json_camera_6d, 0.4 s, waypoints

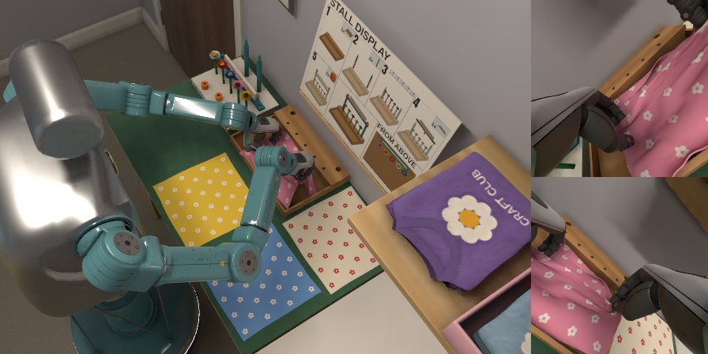R 95 -3 1522, -1 51 86, 85 -45 28, 0, tips 14 45 122, 21 51 124, 4 54 125. L 5 -106 1656, -1 51 86, -85 45 -28, 29, tips 15 -24 125, 21 -67 125, 4 -68 125. Base. Camera 1399, 2 -51 -86
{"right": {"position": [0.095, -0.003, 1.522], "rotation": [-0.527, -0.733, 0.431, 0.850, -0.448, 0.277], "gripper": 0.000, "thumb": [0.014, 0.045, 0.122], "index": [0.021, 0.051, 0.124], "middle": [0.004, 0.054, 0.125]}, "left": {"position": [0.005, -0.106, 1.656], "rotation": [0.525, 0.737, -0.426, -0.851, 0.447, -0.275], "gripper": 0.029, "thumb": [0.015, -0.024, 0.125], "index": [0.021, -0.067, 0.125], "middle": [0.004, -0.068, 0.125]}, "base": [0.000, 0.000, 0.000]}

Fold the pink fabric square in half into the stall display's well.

{"right": {"position": [0.095, -0.003, 1.522], "rotation": [-0.526, -0.733, 0.431, 0.850, -0.447, 0.277], "gripper": 0.000, "thumb": [0.019, 0.071, 0.107], "index": [0.019, 0.033, 0.114], "middle": [0.005, 0.042, 0.119]}, "left": {"position": [0.005, -0.105, 1.660], "rotation": [0.528, 0.736, -0.424, -0.849, 0.448, -0.281], "gripper": 0.021, "thumb": [0.015, -0.025, 0.125], "index": [0.021, -0.060, 0.125], "middle": [0.004, -0.060, 0.125]}, "base": [0.000, 0.001, 0.000]}
